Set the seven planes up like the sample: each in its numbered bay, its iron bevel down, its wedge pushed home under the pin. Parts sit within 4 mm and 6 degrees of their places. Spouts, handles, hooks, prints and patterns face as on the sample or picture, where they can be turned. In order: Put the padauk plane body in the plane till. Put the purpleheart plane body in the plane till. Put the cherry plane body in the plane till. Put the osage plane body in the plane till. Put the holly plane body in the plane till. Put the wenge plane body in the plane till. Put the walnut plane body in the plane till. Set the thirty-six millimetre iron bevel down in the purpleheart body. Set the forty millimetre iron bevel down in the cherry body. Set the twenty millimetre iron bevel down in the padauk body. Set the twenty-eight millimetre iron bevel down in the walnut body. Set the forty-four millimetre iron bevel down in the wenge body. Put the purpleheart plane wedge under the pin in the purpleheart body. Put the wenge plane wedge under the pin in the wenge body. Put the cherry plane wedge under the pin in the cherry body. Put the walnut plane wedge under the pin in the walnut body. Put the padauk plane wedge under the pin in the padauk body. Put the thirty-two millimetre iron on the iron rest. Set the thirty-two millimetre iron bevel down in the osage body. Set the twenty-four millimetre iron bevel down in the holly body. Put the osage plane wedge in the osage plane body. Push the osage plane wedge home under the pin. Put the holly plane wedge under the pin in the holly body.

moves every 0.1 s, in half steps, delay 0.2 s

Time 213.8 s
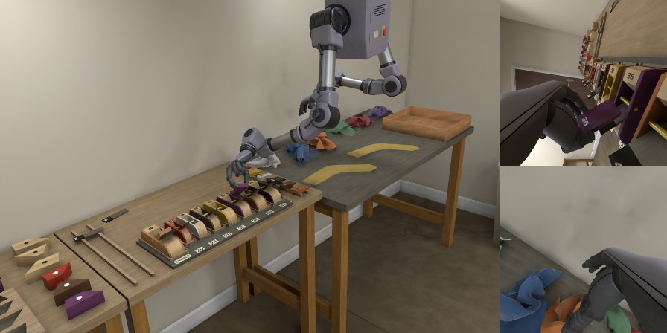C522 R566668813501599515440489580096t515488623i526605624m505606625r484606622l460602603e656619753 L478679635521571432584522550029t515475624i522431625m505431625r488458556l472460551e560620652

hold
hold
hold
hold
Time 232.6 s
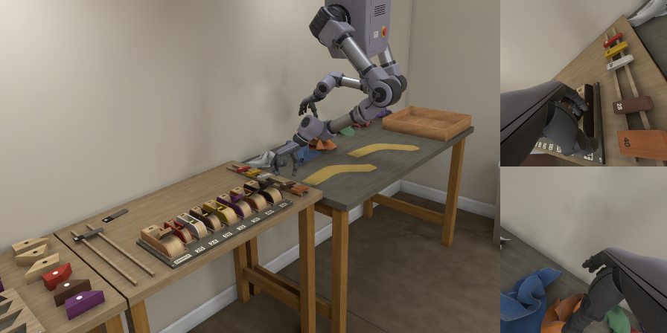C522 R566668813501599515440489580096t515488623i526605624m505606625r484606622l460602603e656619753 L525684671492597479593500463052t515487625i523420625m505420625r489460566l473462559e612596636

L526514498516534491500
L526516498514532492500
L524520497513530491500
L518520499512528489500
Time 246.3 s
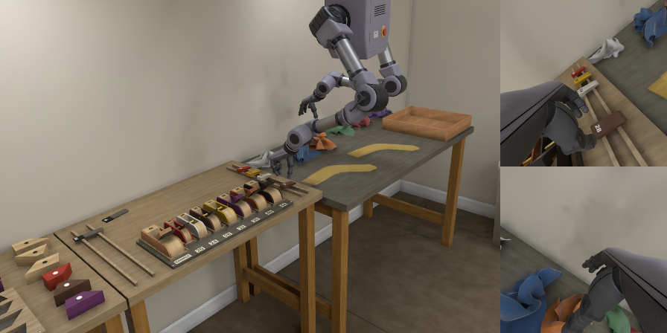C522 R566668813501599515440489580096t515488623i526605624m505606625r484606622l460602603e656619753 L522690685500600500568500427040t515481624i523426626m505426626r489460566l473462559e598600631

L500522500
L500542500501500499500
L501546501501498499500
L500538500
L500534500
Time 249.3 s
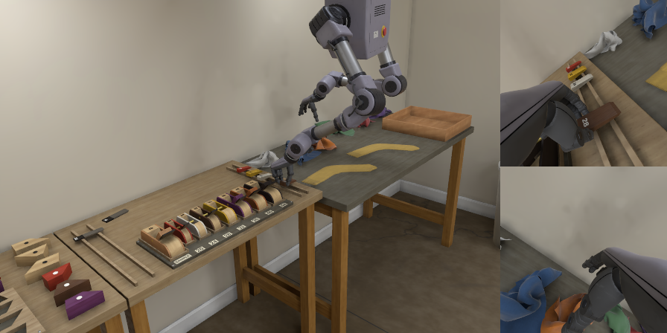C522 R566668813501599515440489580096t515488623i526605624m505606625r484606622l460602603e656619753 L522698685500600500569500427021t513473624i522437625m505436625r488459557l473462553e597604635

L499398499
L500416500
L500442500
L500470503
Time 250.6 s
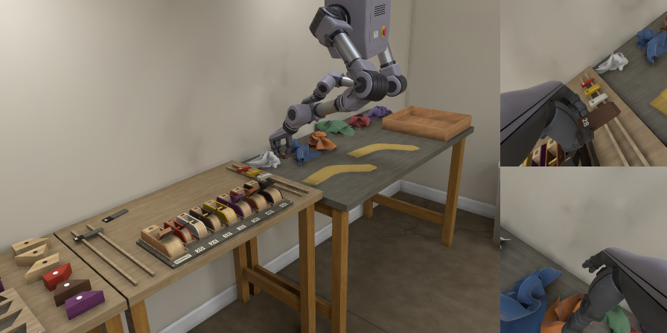C522 R567668813501599515441489580096t515488623i526605624m505606625r484606622l460602603e656619751 L522668685500600500568500427021t514472624i522436625m505437625r488457556l472460551e591586616

B488532449
B486538438
B485542432
B485544429
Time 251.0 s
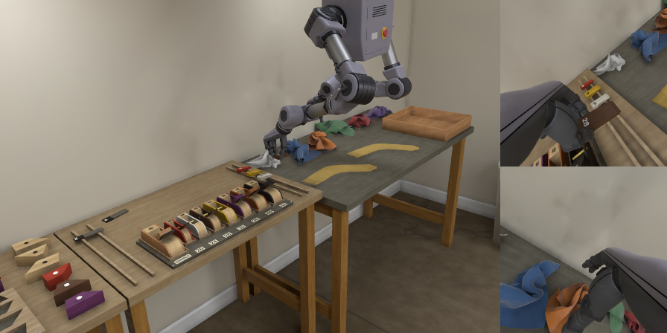C522 R576668805503599514452489587096t515488623i526605624m505606625r484606622l460602603e656619729 L514668684500600500558500418021t514472624i522436625m505437625r488457555l472460551e570586606

B485545427
B485543431
B486540434
L500500500 B487536441
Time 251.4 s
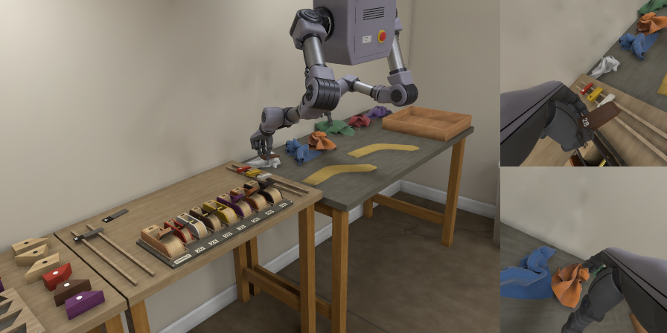C522 R587668790506599513472489595096t515488623i526605624m505606625r484606622l460602603e649619699 L501668686500600500539500408021t514472624i522436625m505437625r488457555l472460551e539586597

B489530451
B491522463
B494514476
B498506490
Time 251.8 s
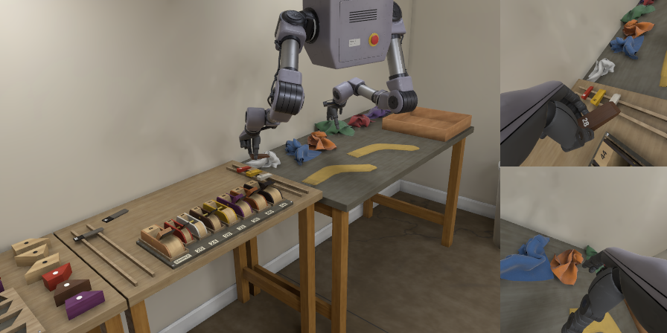C522 R593668778508599512488489599096t515488623i526605624m505606625r484606622l460602603e642619682 L492668688500600500524500403021t514472624i522436625m505437625r488457555l472460551e520586595

hold
hold
hold
hold
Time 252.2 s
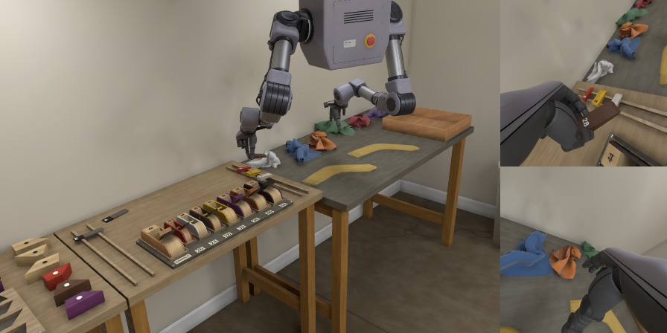C522 R595668775509599512492489599096t515488623i526605624m505606625r484606622l460602603e639619677 L489668690500600500519500402021t514472624i522436625m505437625r488457555l472460551e513586595

hold
L495510491496494498500
L490520480489490497500
L483528467480484496500t510450470i498529487
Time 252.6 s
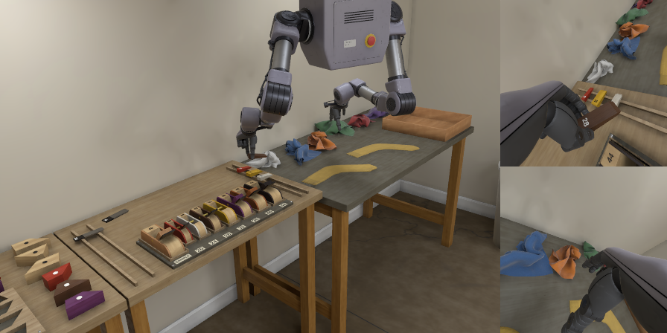C522 R595668775509599512492489599096t515488623i526605624m505606625r484606622l460602603e639619677 L489669690501600500520500402021t514472624i522436625m505437625r488457555l472460551e513586595

L478532458476478498500
L477532451475474499500
L475530449473474500500
L474526448472474502500
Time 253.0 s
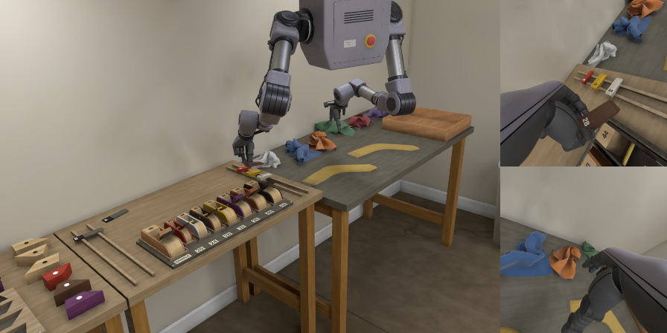C522 R595668775509599512492489599096t515488623i526605624m505606625r484606622l460602603e639619677 L485675681504599485533485407021t517472624i522436626m505437625r488457555l472460551e512587596

L474520448473474503500
L474514448474472505500
L474512448474472507500
L474508448476474509500
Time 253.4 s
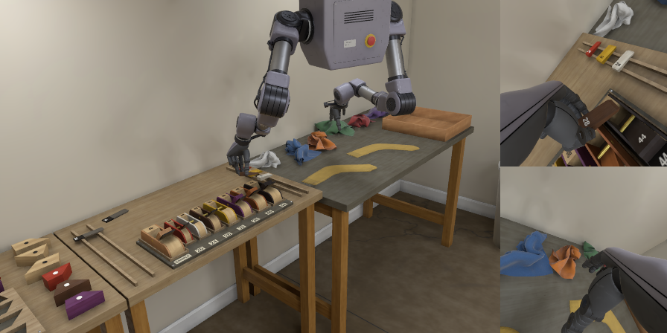C522 R595668775509599512492489599096t515488623i526605624m505606625r484606622l460602603e639619677 L479680667508593465554466423021t517472624i522436626m505437625r488457555l472460551e510588597

L475504449476474509500
L474500448475472512500t506450471
L475498452477472513500
L474496451478472515500
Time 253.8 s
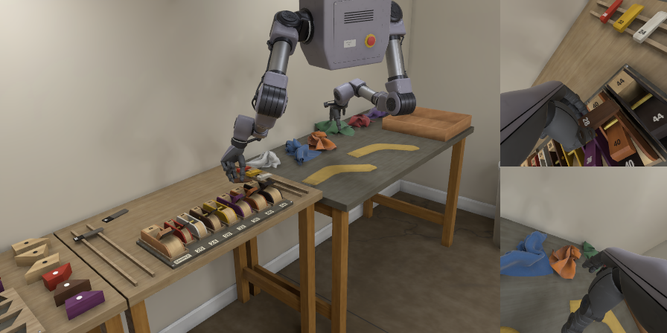C522 R595668775509599512492489599096t515488623i526605624m505606625r484606622l460602603e639619677 L474681657511587452569459440021t517472624i522436626m505437625r488457555l472460551e509589597

L474494451479474516500
L475492455481474518500
L475492455481474518500
L476492457482474519500
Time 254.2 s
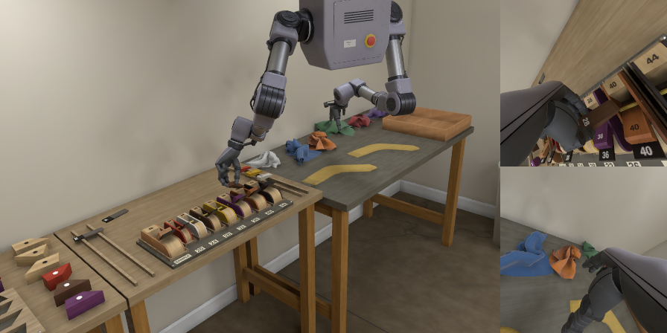C522 R595668775509599512492489599096t515488623i526605624m505606625r484606622l460602603e639619677 L468680644513579440585460466021t516472624i522436626m505437625r488457555l472460551e508589598

L478490455482472522500
L479490457484474521500
L479492459485474522500
L478492461486474523500
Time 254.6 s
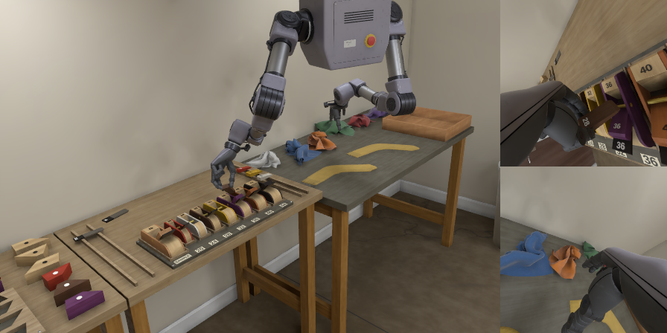C522 R595668775509599512492489599096t515488623i526605624m505606625r484606622l460602603e639619677 L464678636514574434594470487021t516472624i522436626m505437625r488457555l472460551e507590599

L480494461486474523500
L480496461486474523500
L482498460488474525500
L483500461489474524500
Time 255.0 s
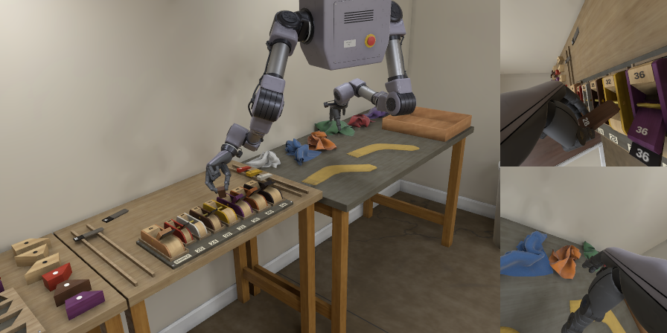C522 R595668775509599512492489599096t515488623i526605624m505606625r484606622l460602603e639619677 L459676626516569430599487509021t516472624i522436626m505437625r488457555l472460551e506592601

L483504461490476525500
L485508463490476525500
L488510460490476525500
L489512464492476524500
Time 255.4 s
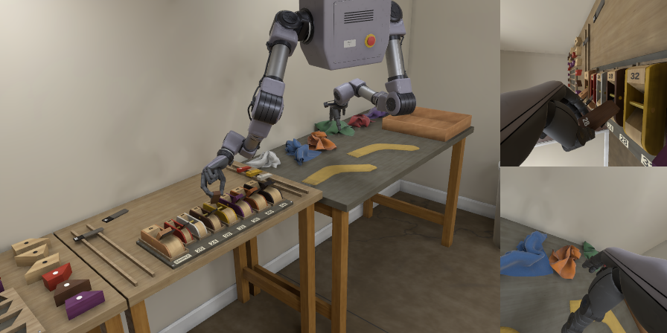C522 R595668775509599512492489599096t515488623i526605624m505606625r484606622l460602603e639619677 L455676618517567428596507528021t516472624i522436626m505437625r488457555l472460551e506595604

L492512467493478520500t506451471m500525486
L495510477497486514500
L498508486498492510500
hold
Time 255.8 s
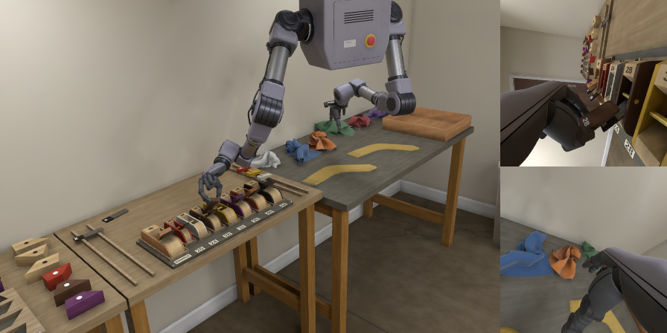C522 R595668775509599512492489599096t515488623i526605624m505606625r484606622l460602603e639619677 L453679610519566427587524544021t516472624i522436626m505437625r488457555l472460551e506599607

hold
hold
hold
L499502501500504497500
L499506501499508496500
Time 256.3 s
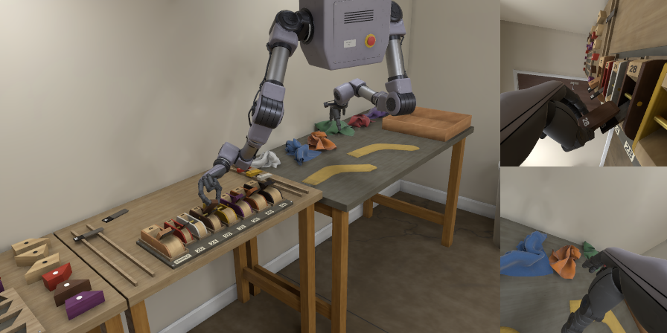C522 R595668775509599512492489599096t515488623i526605624m505606625r484606622l460602603e639619677 L453680609518566427585526545021t515472624i522436626m505437625r488457555l472460551e506600608

L497512503499506496500
L497516506
L501510507
L505504506501498499500
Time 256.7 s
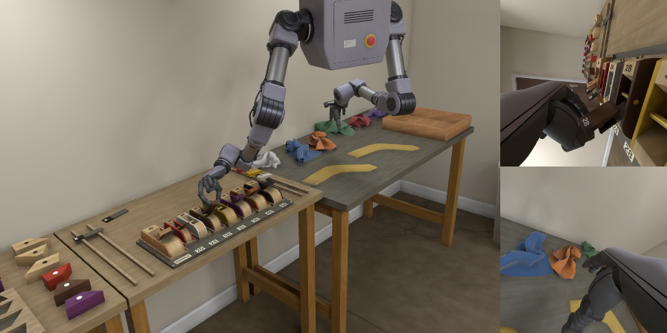C522 R595668775509599512492489599096t515488623i526605624m505606625r484606622l460602603e639619677 L452681609517565426587524542021t515472624i522436626m505437625r488457555l472460551e507601609

L498506504509488492500
L487510501516478485500
L483512499518474481500
L486512497518474481500
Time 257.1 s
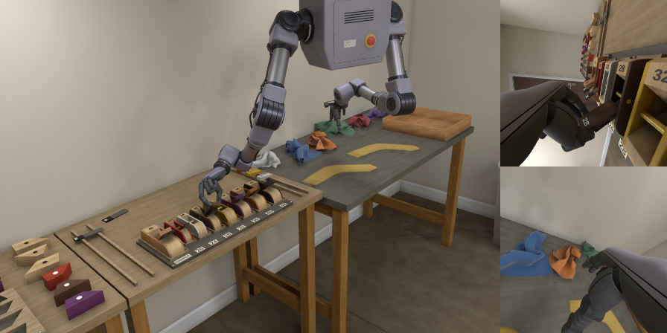C522 R595668775509599512492489599096t515488623i526605624m505606625r484606622l460602603e639619677 L453683610522567429586521546021t515472624i522436626m505437625r488457555l472460551e506602610

L483518502515478484500
L477526510512482486500
L481524515507490493500
L488518511
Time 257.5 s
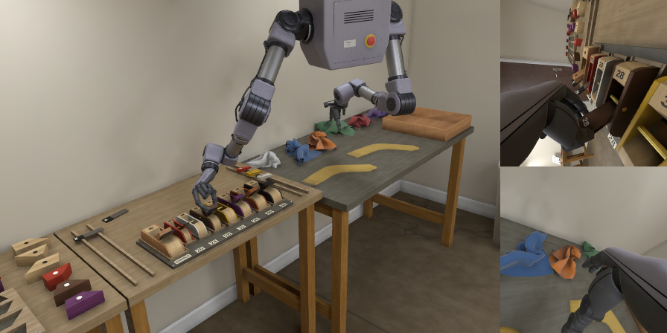C522 R595668775509599512492489599096t515488623i526605624m505606625r484606622l460602603e639619677 L450687611543570444578503563021t515472624i522436626m505437625r488457555l472460551e495598612

L493516510500500500500
L490514512
L492514512
hold
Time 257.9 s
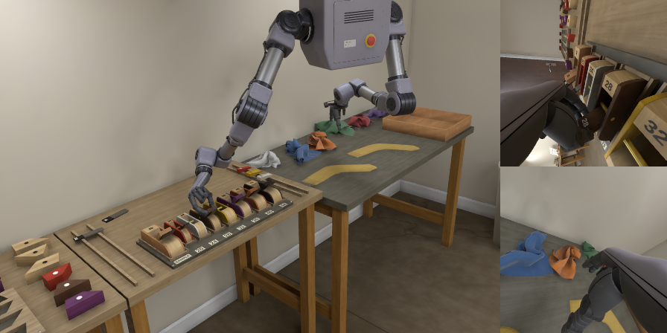C522 R595668775509599512492489599096t515488623i526605624m505606625r484606622l460602603e639619677 L447690613548570448574499567021t513473624i522437625m505437625r488457555l472460551e493602617

hold
hold
L497504506
L499500501
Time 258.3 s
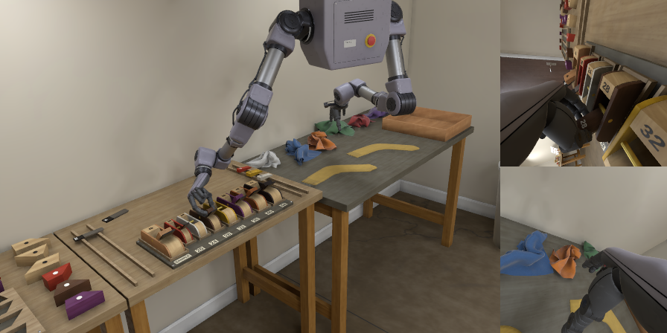C522 R595668775509599512492489599096t515488623i526605624m505606625r484606622l460602603e639619677 L447691613548570447574499567021t510473624i522437625m505437625r488457555l472460551e493603618

L501496499
L504494496
L503494494
hold
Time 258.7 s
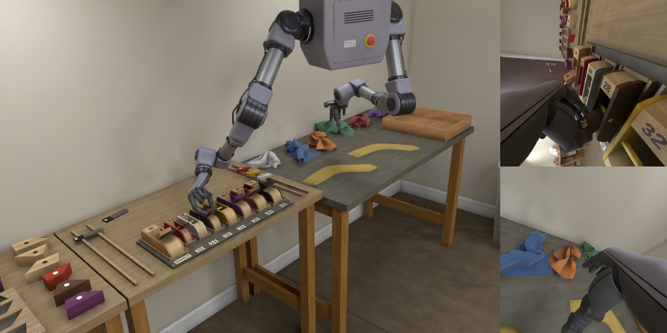C522 R595668775509599512492489599096t515488623i526605624m505606625r484606622l460602603e639619677 L447691613548571448575499567021t511473624i522437625m505437625r488457555l472460551e493602617

hold
hold
L500500500t504471490i499515495m500514494
L499502501t499500500i500501500m500501500
Lt500501500i500499500m500499500
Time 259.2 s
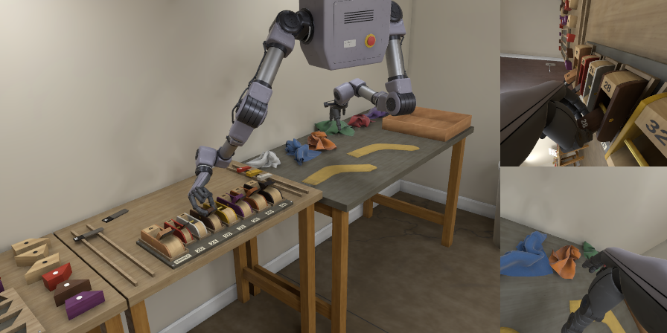C522 R595668775509599512492489599096t515488623i526605624m505606625r484606622l460602603e639619677 L447690612548571448575498566021t512473624i522437625m505437625r488457555l472460551e493601616

L499498501
L491484508t500499499i500499499m500499499
L485470522501502501500t500500499i500499500m500499500
L491474546506512503500t501503500i500495500m500495500r500501501l500500501
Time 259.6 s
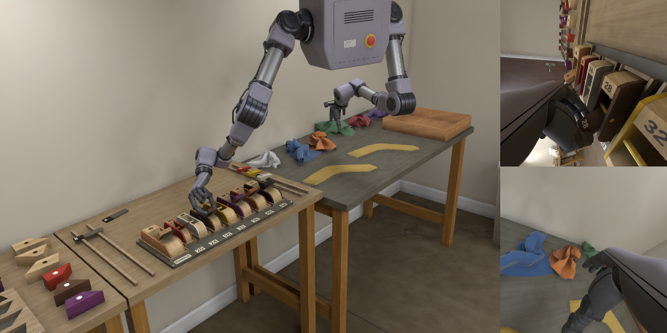C522 R595668775509599512492489599096t515488623i526605624m505606625r484606622l460602603e639619677 L447690613548571448575498567026t511476624i522435626m505435626r488457555l472460551e492601616

L508486568510524505500t502504500i501494500m500494500r500501505l500501504
L522494583512530508500t503501501m500496500r500503506l500501504
L523496587514532509500i500498500r500502507l500501505
L523500590514532509500r500501505l500501504
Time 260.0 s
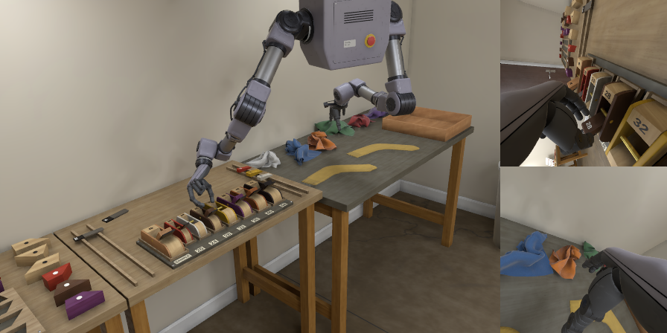C522 R595668775509599512492489599096t515488623i526605624m505606625r484606622l460602603e639619677 L446686622541574447581498559032t512478624i522431626m505431625r488458557l472460552e492600615

L524500592515532508500t501499500r500500504l500501503
L526502590517532506500l500501502
L525502586517532506500
L526502587517534504500t500499500
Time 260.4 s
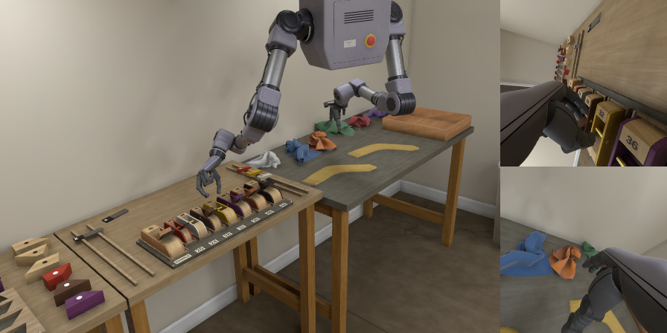C522 R595668775509599512492489599096t515488623i526605624m505606625r484606622l460602603e639619676 L451685644521583448594498535033t515478624i523429625m505430625r489460565l473462558e507608617

L527502589517534504500
L524502589518532502500
L523504587517532501500
L523504585517532501500
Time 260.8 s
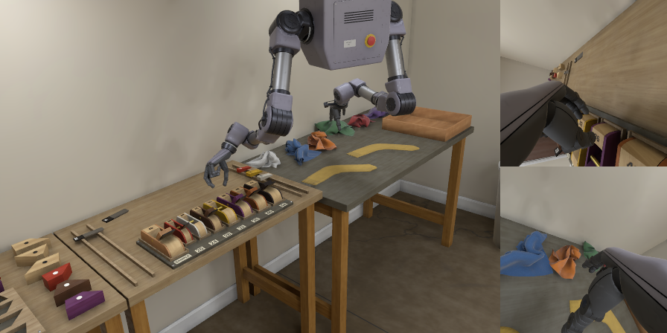C522 R595668775509599512492489599096t515488623i526605624m505606625r484606622l460602603e639619676 L456686661507588454599499513033t515477624i523429625m505430625r489460566l473462559e516613621

L526504585518532499500
L525504586519534497500
L525504586519534497500
L523504587519532497500
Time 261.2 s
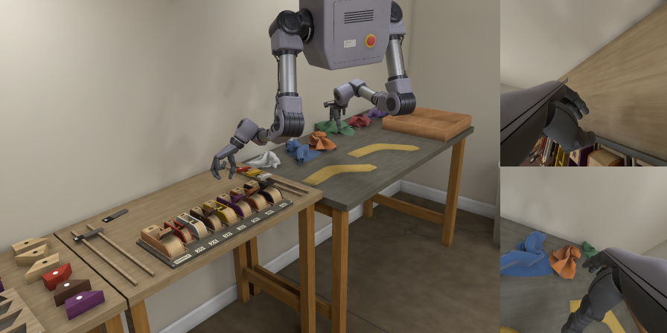C522 R595668775509599512492489599096t515488623i526605624m505606625r484606622l460602603e639619676 L461686681497594465599499488032t515476624i523429625m505430625r489460566l473462559e526617627

L523506585517532495500
L523506587517532492500
L523506585516532491500
L522506586516534491500
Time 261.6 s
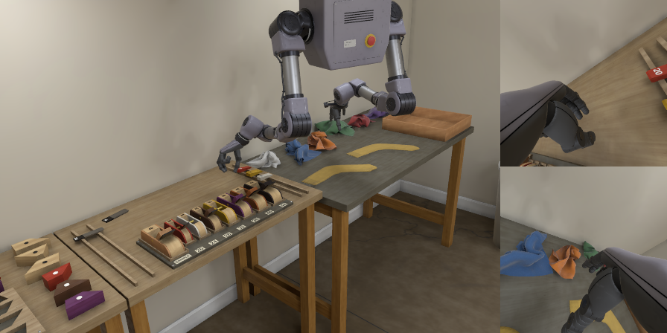C522 R595668775509599512492489599096t515488623i526605624m505606625r484606622l460602603e639619676 L466687701492597478593499463032t515476624i523429625m505430625r489460566l473462559e533620634

L522506583516532491500
L522508586516532491500
L521508579513530491500
L516506564510524491500
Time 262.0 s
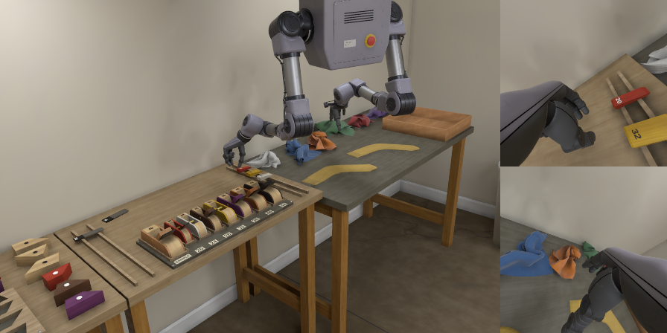C522 R595668775509599512492489599096t515488623i526605624m505606625r484606622l460602603e639619676 L471689723495600493579499439032t515476624i523429625m505430625r489460566l473462559e535624645

L509506543507516493500
L505504520503508497500
hold
hold
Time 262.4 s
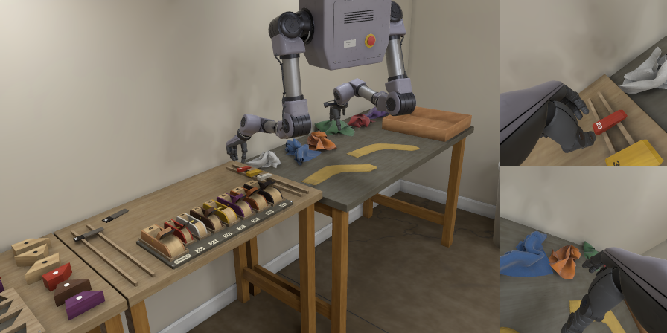C522 R595668775509599512492489599096t515488623i526605624m505606625r484606622l460602603e639619676 L474690735500600499569500428032t515476624i523429625m505430625r489460566l473462559e534625650

hold
L499520499501500499500
L499542501
L499544501
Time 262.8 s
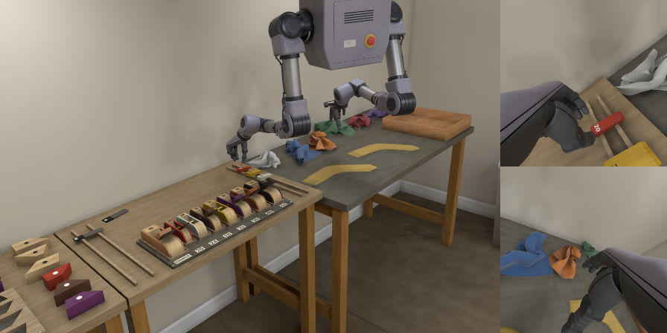C522 R595668775509599512492489599096t515488623i526605624m505606625r484606622l460602603e639619677 L475692736501600500568500427032t515476624i523429625m505430625r489460566l473462559e534625651

L500538500
L500532500
L499526501501500501500
L500516500
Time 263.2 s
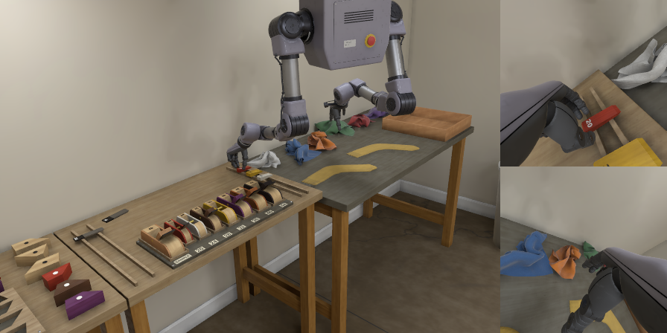C522 R595668775509599512492489599096t515488623i526605624m505606625r484606622l460602603e639619677 L475700736501600500568499427032t515476624i523429625m505430625r489460566l473462559e533626653

L501506499
hold
Lt500499500i500502500m500502500
Lt500496500i499506500m500505500
Lt500496500m500505500
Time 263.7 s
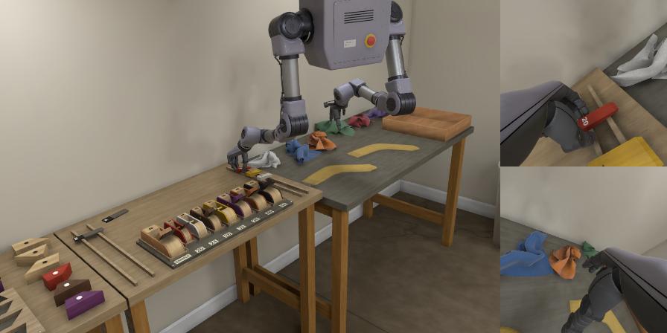C522 R595668775509599512492489599096t515488623i526605624m505606625r484606622l460602603e639619677 L475703736500600501568500427032t515476624i523429626m505430625r489460566l473462559e532626654

Lt500496500i499506500m500505500
Lt500496500i499506500m500505500
Lt500496500i499506500m500505500
Lt500496500i499506500m500505500
